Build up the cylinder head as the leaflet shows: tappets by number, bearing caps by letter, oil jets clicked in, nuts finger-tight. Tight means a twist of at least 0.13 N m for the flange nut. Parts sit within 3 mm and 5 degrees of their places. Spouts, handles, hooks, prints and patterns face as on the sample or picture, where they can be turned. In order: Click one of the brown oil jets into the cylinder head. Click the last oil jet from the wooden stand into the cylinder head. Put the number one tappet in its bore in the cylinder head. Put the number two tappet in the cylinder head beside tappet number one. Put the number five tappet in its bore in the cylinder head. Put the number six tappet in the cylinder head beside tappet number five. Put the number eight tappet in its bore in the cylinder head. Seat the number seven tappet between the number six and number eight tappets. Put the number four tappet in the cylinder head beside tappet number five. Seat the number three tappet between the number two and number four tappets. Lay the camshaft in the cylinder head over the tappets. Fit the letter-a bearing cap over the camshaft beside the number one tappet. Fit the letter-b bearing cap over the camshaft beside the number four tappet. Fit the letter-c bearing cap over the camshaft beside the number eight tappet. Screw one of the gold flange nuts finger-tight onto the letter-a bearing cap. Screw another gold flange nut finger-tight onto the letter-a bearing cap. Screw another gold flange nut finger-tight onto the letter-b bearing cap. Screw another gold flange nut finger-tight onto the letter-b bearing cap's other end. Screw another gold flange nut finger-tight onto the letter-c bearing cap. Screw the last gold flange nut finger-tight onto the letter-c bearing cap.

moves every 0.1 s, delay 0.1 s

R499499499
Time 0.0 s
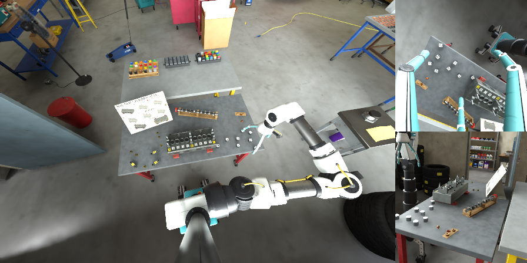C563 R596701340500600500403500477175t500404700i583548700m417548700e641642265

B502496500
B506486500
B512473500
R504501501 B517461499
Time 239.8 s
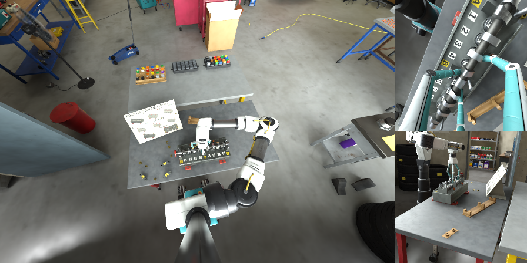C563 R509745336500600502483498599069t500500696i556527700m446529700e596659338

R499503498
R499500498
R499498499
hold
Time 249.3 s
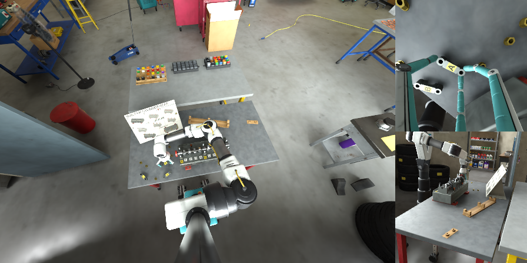C563 R440779323500600500586500552055t500427699i512506701m486507701e521678346

Rt500504500i490497497
Rt500505501
Rt500506501
R499497499
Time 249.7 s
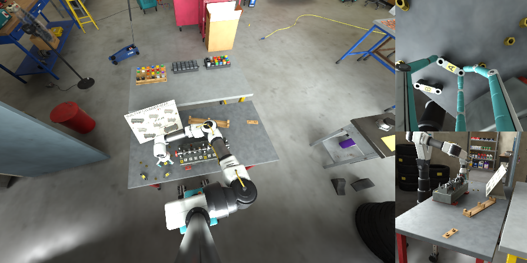C563 R440779323500600500586500552054t500428699i511506701m486507701e521678346

R500492499500501500500
R501482499500504500500
R503469499500508500500
R507454499500514500500
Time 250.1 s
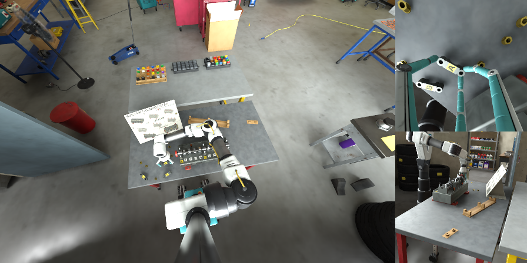C563 R441776323500600500587500550054t500429700i510507701m485507702e522677346

R510440500500521500500
R515431500500529500500
R518427500500535500500
R521430500500541499500
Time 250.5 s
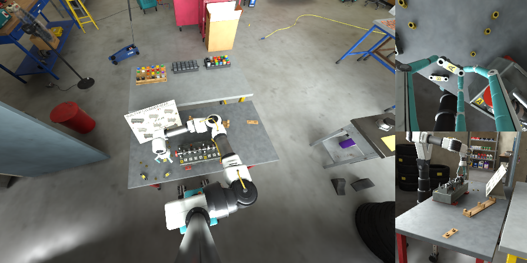C563 R444757323499600500596500526054t500429700i510507701m485507702e527668349

R524436500500546499500
R526447501500551499500e528472506
R528459501500555500500e531476505
R529470501500557500500
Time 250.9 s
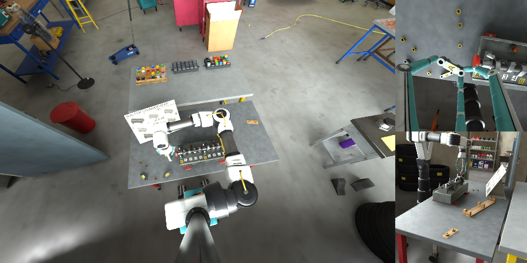C563 R453736324500600501597500474054t500429700i510507701m485507702e535657352

R529478501499558500500
R529484501499557499500
R528490501499555499500
R524495501500548499500
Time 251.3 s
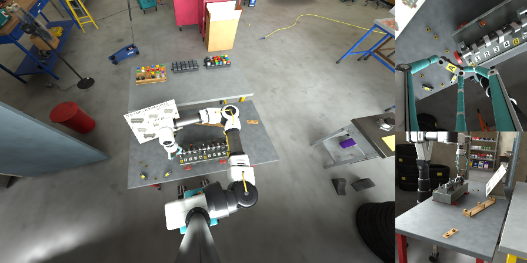C563 R462728324500600500561500421054t500429700i510507701m485507702e545651352

R519500501500539500500
R513504500500527500500
R507506499500516499500
R503505499500508499500
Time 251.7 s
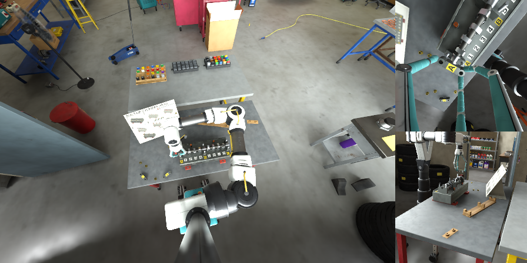C563 R468729325500600500523500403054t500429700i510507701m485507702e552651352

R500503499
hold
hold
hold
hold
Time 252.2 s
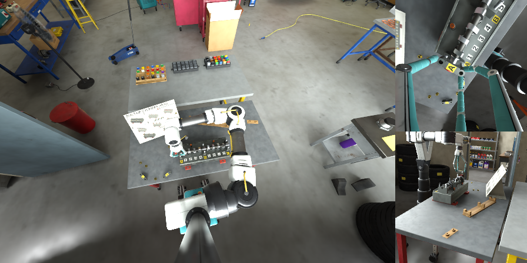C563 R469730325500600500518500402054t500429700i510507701m485507702e552651352

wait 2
R500501499501499501500
R500504499
R501508500500498501500
R500512500
R500516500
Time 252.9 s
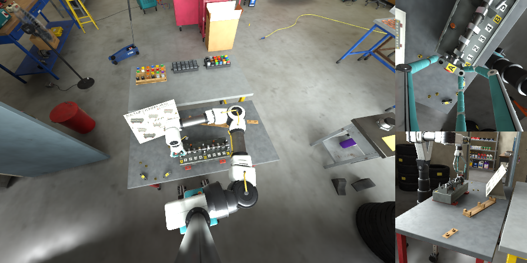C563 R469731325500600500519500402054t500429700i510507701m485507702e553652352

R499518499
R499519499
R499519498
R499515499
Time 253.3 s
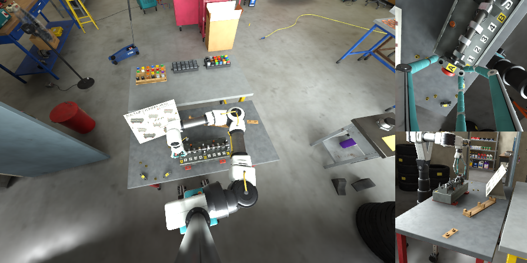C563 R469737325499600500520500402054t500429700i510507701m485507702e553656352

R499510499
hold
hold
hold
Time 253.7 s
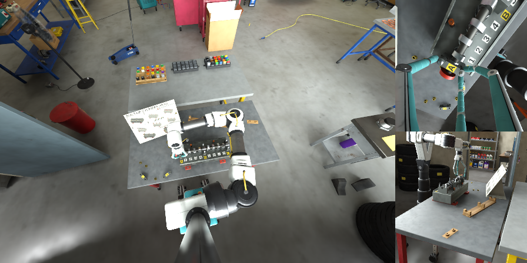C563 R469741325499600500520500402054t500429700i510507701m485507702e553658352

Rt500495500i504502499m495503500
Rt500494500m496502500
Rt500493499m496502499
Rt500494499i505503500m496503499
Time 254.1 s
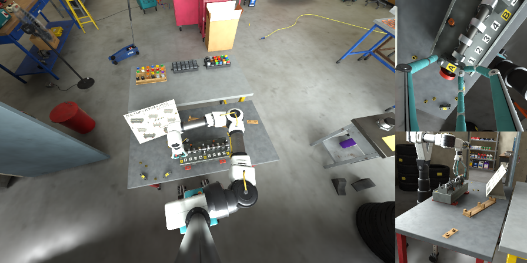C563 R469742325499600500520500402061t500425700i513508700m482509702e553658352

Rt500496500i505503500
Ri506503500m498502499
hold
hold
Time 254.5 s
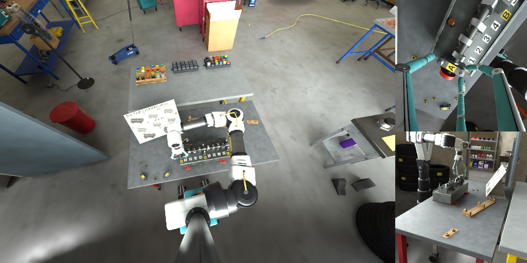C563 R469742325499600500520500402072t500419699i519511700m479512700e553658352

Ri501500500
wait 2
R499495498
R499490498
R499480498501498500500
R498471497501495500500
